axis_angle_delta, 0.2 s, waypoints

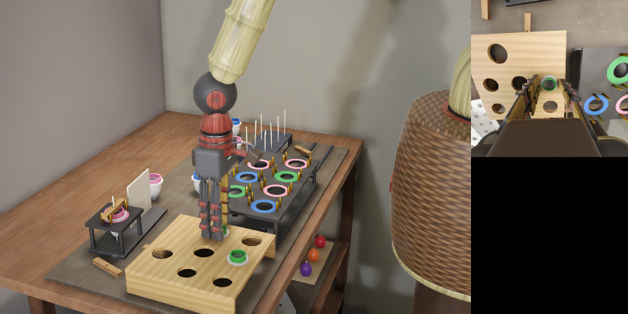R 510 256 87, -1 0 -100, 0 -100 0, 46. Base. Camera 89 1158 687, 36 -84 -41, -92 -39 0

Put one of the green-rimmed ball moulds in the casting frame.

position: 0.0 0.1 0.0; gripper: 2.6
base: 0.0 0.0 0.0
